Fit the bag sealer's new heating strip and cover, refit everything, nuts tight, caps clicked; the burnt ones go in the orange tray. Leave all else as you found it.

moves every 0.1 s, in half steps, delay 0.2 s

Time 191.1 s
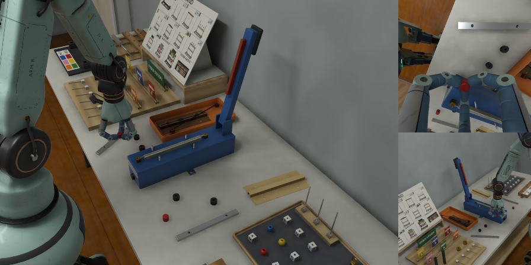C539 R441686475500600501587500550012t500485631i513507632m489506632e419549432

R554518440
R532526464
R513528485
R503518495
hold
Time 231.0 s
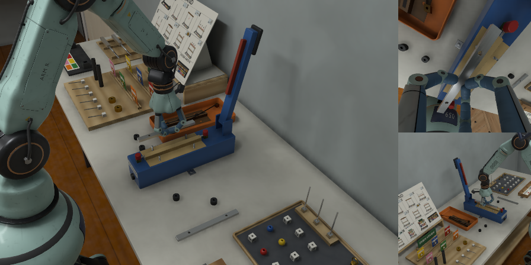C539 R476686478505599490550489414010t500478633i506506632m494506632e434559443

hold
hold
R500502500
R500506500
R500508500
R500508500
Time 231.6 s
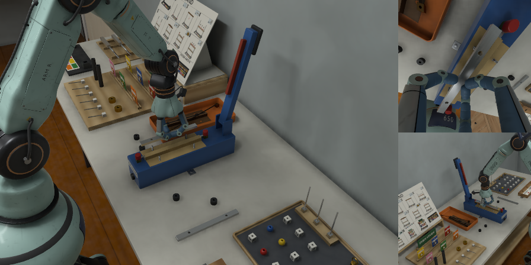C539 R477688478506599490550488414010t500478633i506506632m494506632e435559443

R500508500
R501508498
R501508498
R501508498502500501500
R500508500
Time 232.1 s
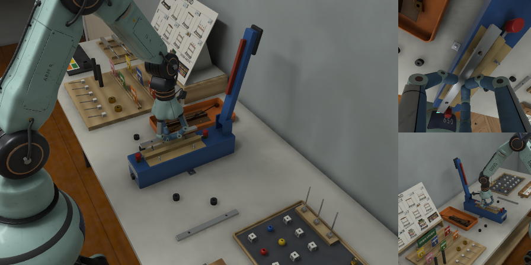C539 R477690478506599490550488414010t500478633i506506632m494506632e436560444

R500510500
R500510500
R500510500
R500512500
R500512500
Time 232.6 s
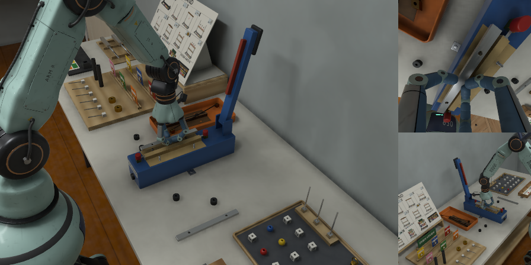C539 R477693478505599491550489414010t500478633i506506632m494506632e437561445

R500510500
R500500500
Rm506494495
hold
hold
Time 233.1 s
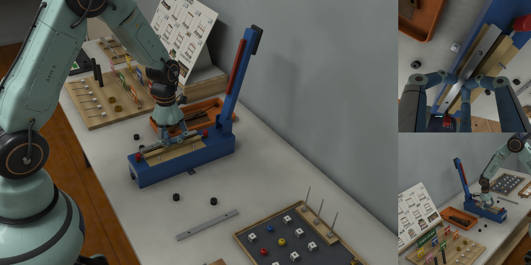C539 R477694478505599491550489414010t500478633i506506632m494506632e438562446

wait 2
Ri494494495
Rt500505497i500498497m500498497
Rt500501499i509503500m491503500
Rt500499500i514505501m486505501
R500500500i514506502m486505501
Rt500499500i508504501m492504501
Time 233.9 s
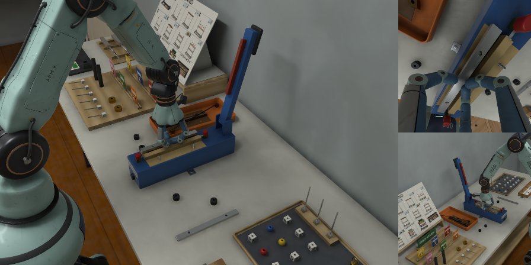C539 R477694478505599491550489414014t500478633i510507631m491507631e438562446

Rm495503501
Ri502501501m497502501
Ri502501501m497502501
hold
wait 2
R500482500500498500500i501501501m499501501
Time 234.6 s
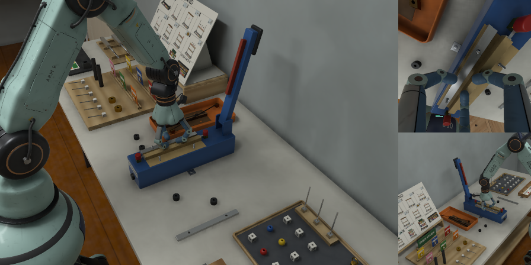C539 R477694478505599491550489414031t500477633i520512632m479512632e438562446

R502464494499492502500t500499500i502501501m498502501
R514464466499468504500i501500500m500500501
R530474436500440507500t500498500i501501500m499500500
R541482416502416508500m500500499
R543490409502400511500t500498500i501501500m499500499
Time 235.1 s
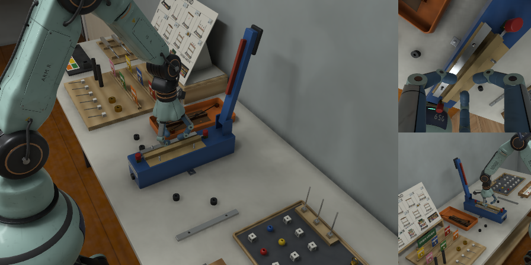C539 R480687471505600492569491428034t500476633i522512633m478513633e435558439

R540496411503394509500
R539498415503392507500t500498500i501501500m499501500
R537500418503390507500
R534502422504390505500i501500500
R535502424505392503500
